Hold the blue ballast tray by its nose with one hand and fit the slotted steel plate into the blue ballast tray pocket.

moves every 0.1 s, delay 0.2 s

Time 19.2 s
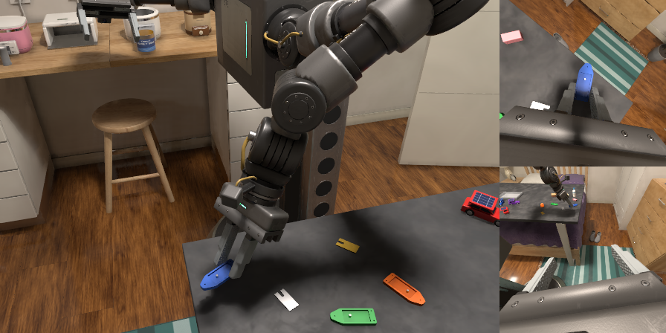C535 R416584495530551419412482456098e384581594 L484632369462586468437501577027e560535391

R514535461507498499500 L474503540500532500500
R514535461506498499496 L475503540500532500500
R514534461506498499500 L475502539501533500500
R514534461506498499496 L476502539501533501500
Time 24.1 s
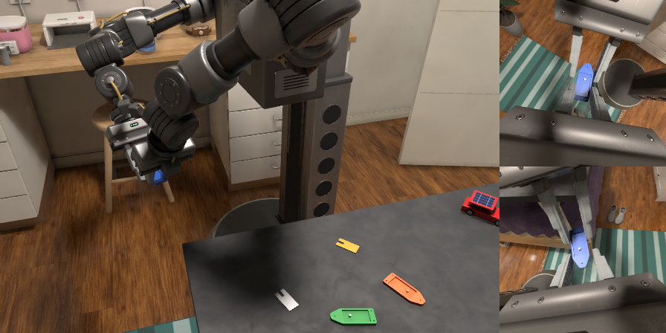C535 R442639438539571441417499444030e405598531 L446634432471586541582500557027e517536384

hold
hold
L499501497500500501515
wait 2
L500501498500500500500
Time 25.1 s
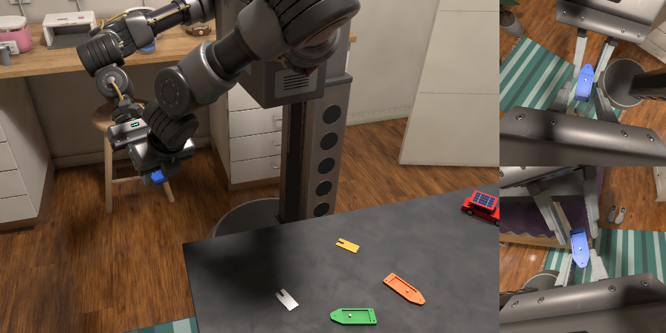C535 R442639438539571441417500444027e405598532 L446634432471586541583500556042e516537384

L515481479
L524484470
L532490462
L537496457e536493506
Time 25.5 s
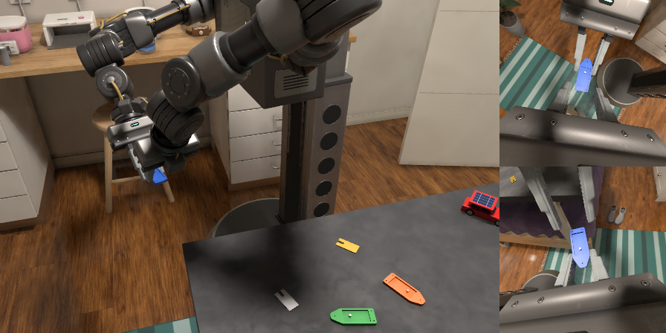C535 R442639438539571441417500444027e404598532 L450628427471586542583501556042e523535384

L538501455500499499500e534494507
L538503455e530494508
L539504455e528493510
L539505455e524490511
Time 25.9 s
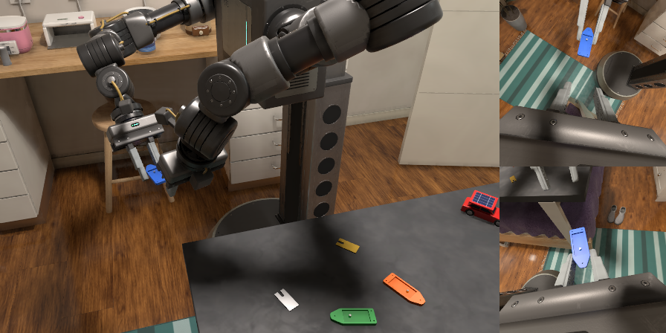C535 R442639438539571441417499444027e404598532 L464627412471586542582500557042e542538384

L540506455e520486513
L539505456
L539505456500499499500
L538505456
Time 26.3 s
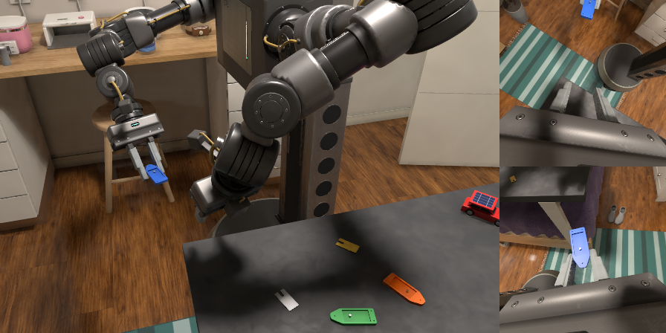C535 R442639438539571441417499444027e404598532 L479628395470586541582501557042e554539386

L538506456
L538508455
L536510458
L533512461
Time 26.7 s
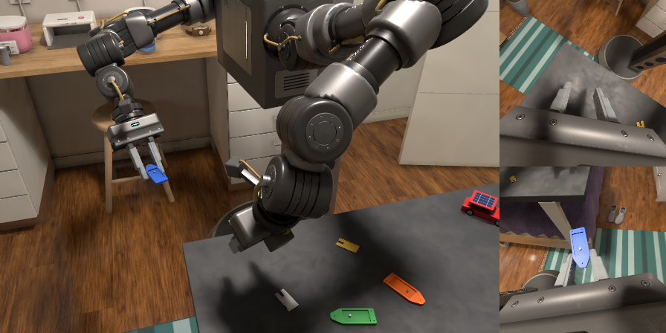C535 R442639438539571441417499444027e404598532 L495629378470586541581501558042e557538388

L526514468499499500500
L520515474
L514515480
L509514485
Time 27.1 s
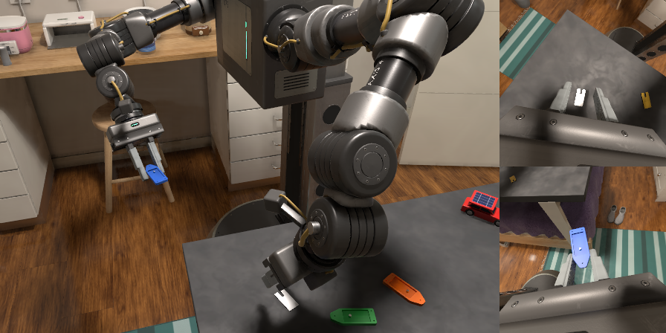C535 R442639438539571441417499444027e404598532 L507633364470586540581501559042e555541386

L505512489
L502508493
hold
hold
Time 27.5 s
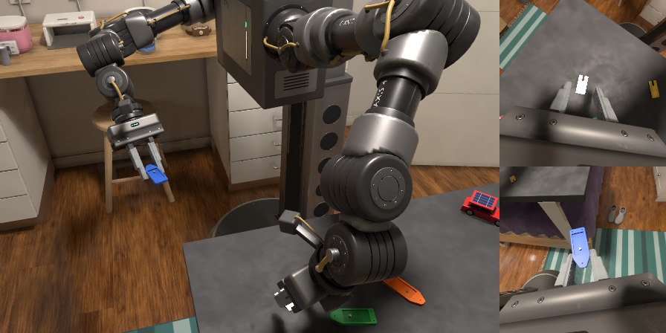C535 R442639438539571441417500444027e404598532 L511638360470587540581501559042e554545384

L498502497
hold
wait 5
L498502497
hold
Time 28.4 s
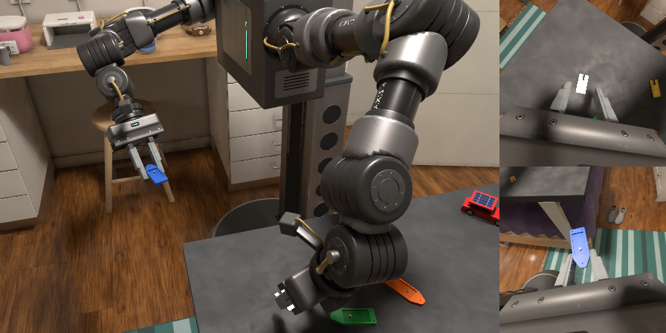C535 R442639438539571441417499444027e404598532 L511638360470587540581501559042e554545383

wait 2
L498509498501500499500
L497515499
L497516499501501499500
L497512498501501500500
L497509498
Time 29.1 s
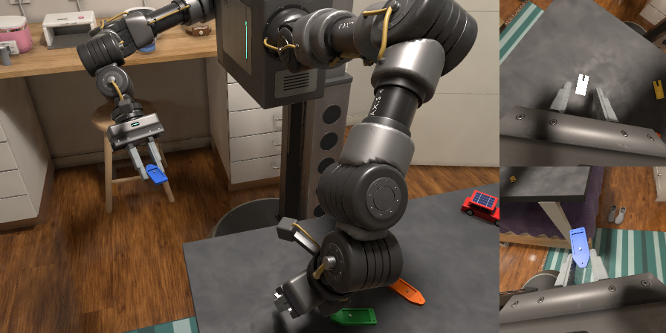C535 R442639438539571441417499444027e404598532 L511642360471587540581500559042e554547383

L497507498
hold
hold
hold
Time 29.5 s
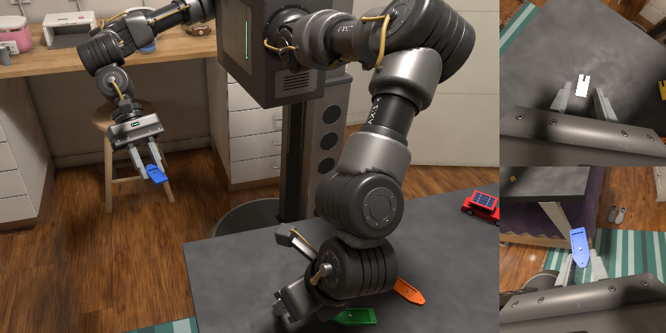C535 R442639438539571441417499444027e404598532 L511644361471587541581500558042e553549382

L498504498500500500473
hold
hold
L497504497501500500500
hold
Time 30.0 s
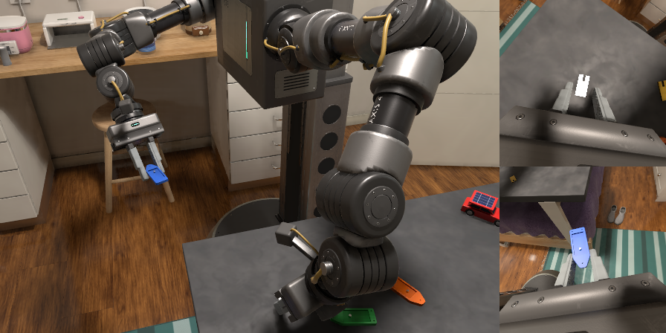C535 R443639438539571441417499444027e404598532 L511644361471587540581500558030e554549382

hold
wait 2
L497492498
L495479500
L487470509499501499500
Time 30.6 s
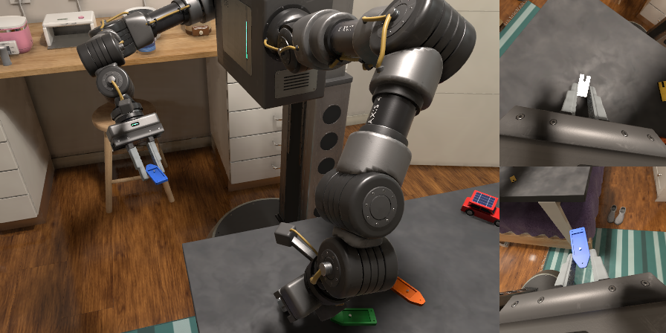C535 R442639438539571441417499444027e404598532 L511644361471587541581500559019e553549382

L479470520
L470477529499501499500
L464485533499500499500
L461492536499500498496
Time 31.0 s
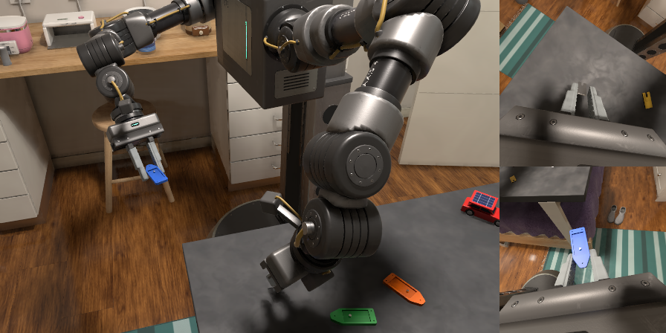C535 R442639438539571441417499444027e404598532 L505632367472587540581500558020e554541386

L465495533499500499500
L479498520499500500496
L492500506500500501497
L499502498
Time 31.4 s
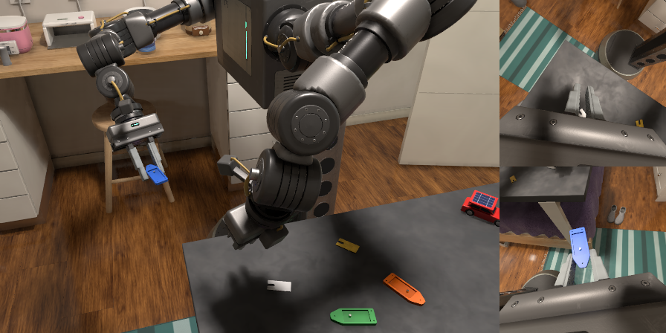C535 R442639438539571441417500444027e404598532 L491629381474589538582499558011e554535388

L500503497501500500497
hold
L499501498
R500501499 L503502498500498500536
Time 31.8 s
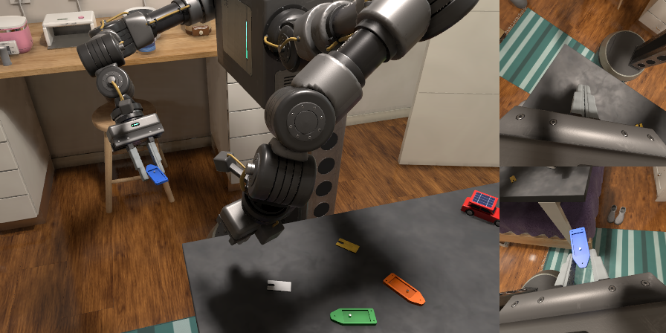C535 R442639437539571441417499444027e404598532 L490629382474589538581499558000e554535388

L511504493500490501500
L519506487501480501500
L524507483501474502500
L526508482501471502500
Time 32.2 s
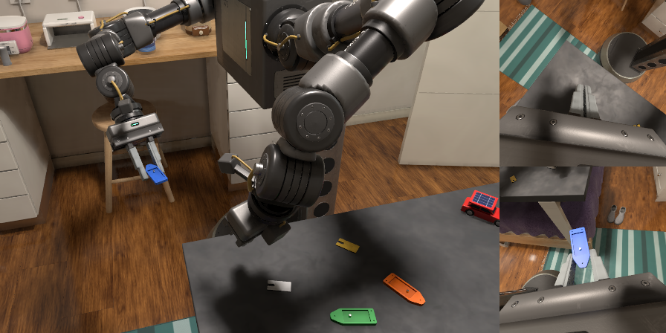C535 R442639438539571441417500444027e404598532 L493629381471589535576500565009e557536389

L526509482501471502500
L525509482501471502500
L523511483501474502500
L519512485501477501500
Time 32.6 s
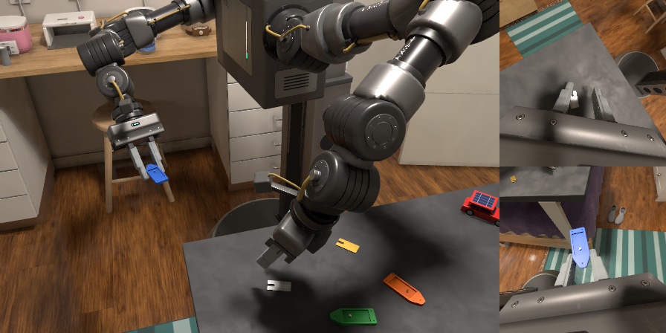C535 R442639438539571441417500444027e404598532 L503632374457588522545500589036e571539394

L513514489500482501500
L507514492500486501500
L504511495500492501500
L502506497500496500500
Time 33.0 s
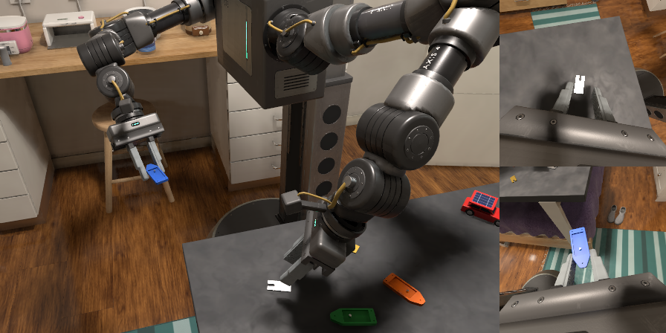C535 R443639438539571441417499444027e404598532 L510637370451587508517500599036e580542399

L501503498
hold
hold
hold
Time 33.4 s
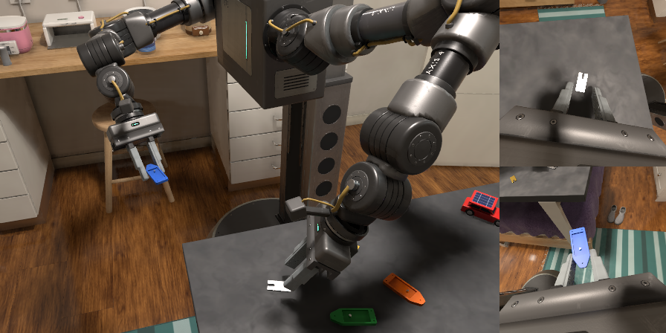C535 R442639438539571441417499444027e404598532 L511638369450587505512500599036e581543399

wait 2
L498508497
L495514497
L495515497501499500500
L497512498
L498509498
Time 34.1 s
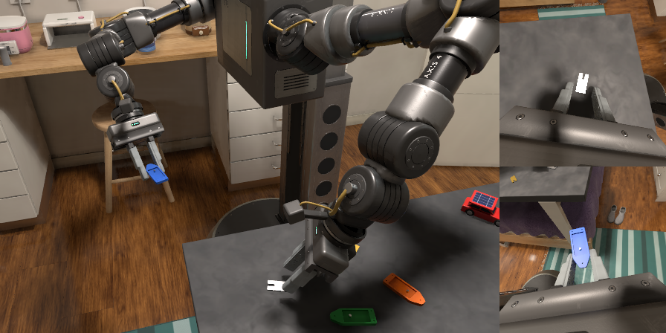C535 R442638438539571441417499444027e404598532 L510641369450587505512501599036e581545398

L499507499
L500505498
L500504498
hold
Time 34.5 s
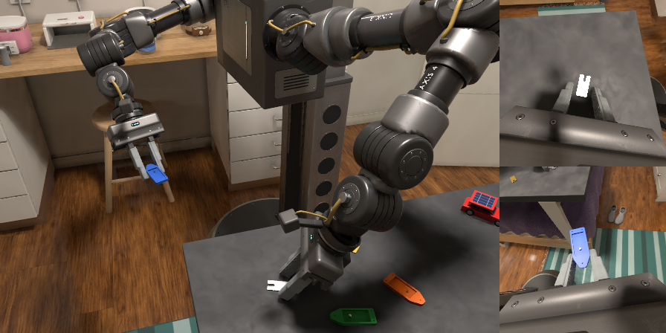C535 R442639438539571441417499444027e404598532 L509644369451587505511500599036e580547396

hold
L500504498501500500479
hold
hold
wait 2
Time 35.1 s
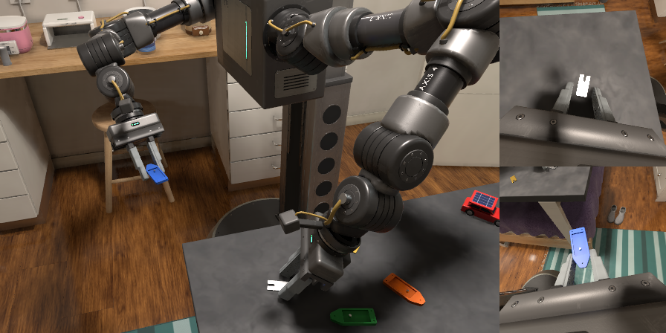C535 R442639438539571441417499444027e404598532 L509644369450587506511500599036e580547396

hold
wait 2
L499491500500502500500
L496478503500505500500
L486469511500510499500
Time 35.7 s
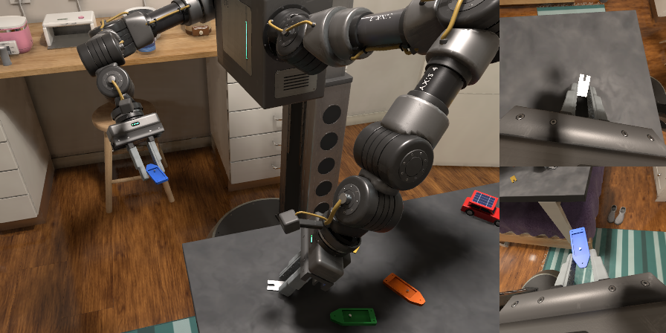C535 R442639438539571441417499444027e404598532 L509644369451587506511500599019e580547396

L475470521500513498500
L465477529500516498500
L460485534500517498500
L458492537500517498500
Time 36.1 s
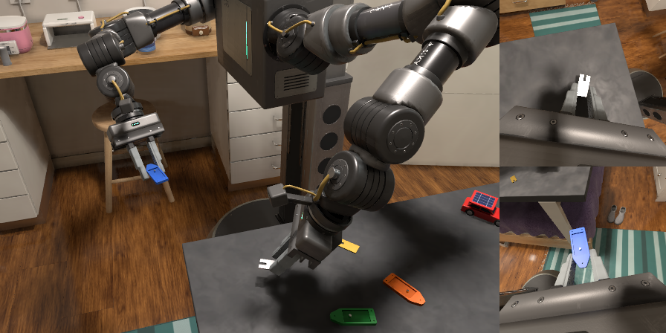C535 R443638438539571441417499444027e404598532 L504633374453587511522500597019e578541398

L458495537500517498500
L457496538500517498500
L457496537499517498500e459495483
L456496537499517498500e450489485
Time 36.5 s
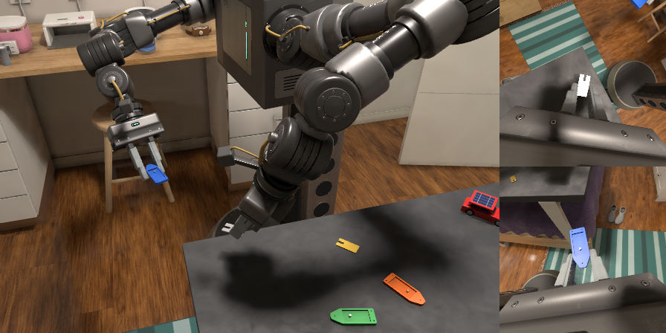C535 R443639438539571441417499444027e404598532 L487628389460589520545500589019e569539393

L457496537499517499500e441481490
L457497537499516499500e434473497
L459499538499516499500e427466505
L463502537499515499500
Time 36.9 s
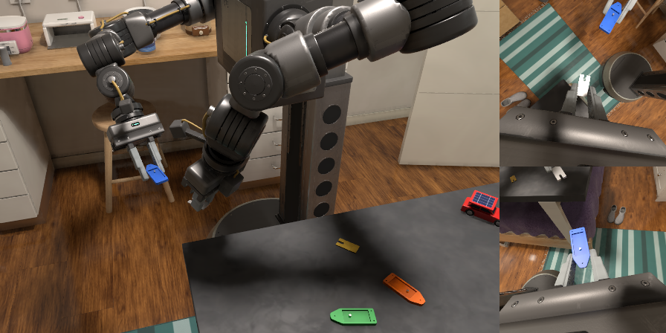C535 R442639438539571441417499444027e404598532 L470627404469591527564500576019e552539386

L468503533500514500500
L476505527500510500500
L483506519500506501500
L488505513500503501500
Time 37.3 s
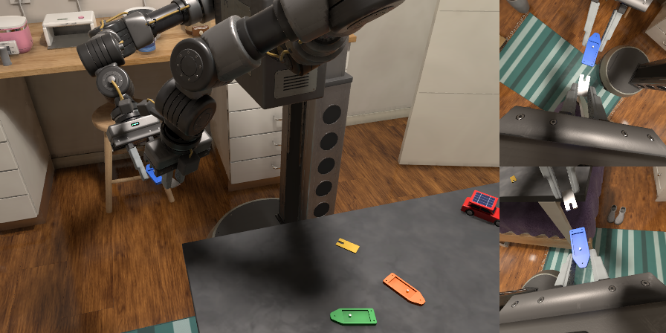C535 R442639438539571441417500444027e404598532 L455627420477592531579499561019e529532386

L492504509
L495503504
L497502500
L499501498
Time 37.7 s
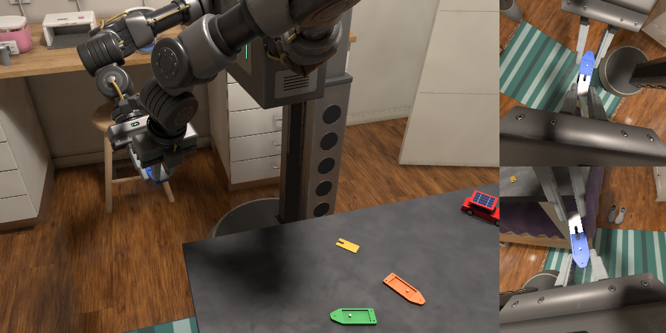C535 R442639438539571441417499444027e404598532 L450629427479592532583500556019e519530387

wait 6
L500500497
hold
hold
hold
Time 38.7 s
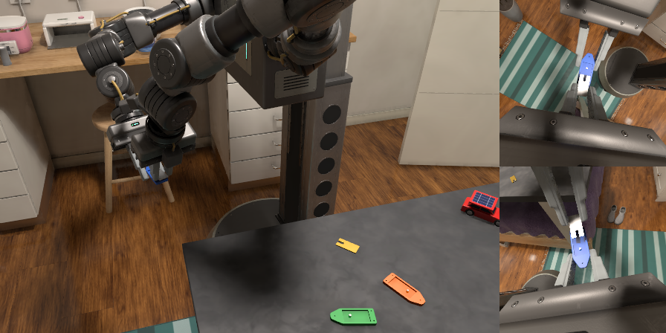C535 R442639438539571441417499444027e404598532 L449629427478592532583500556019e518531388

L499503500
L498506503
L497508504
L496506504
L496504504
